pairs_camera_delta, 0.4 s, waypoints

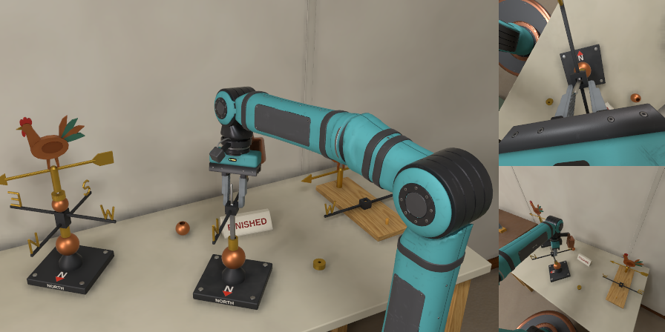R -36 81 1430, -4 95 30, -97 -11 22, 25. Camera 992, -1 -88 -48

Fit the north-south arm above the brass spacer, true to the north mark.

position x=+0 y=+49 z=+26 grip=-25
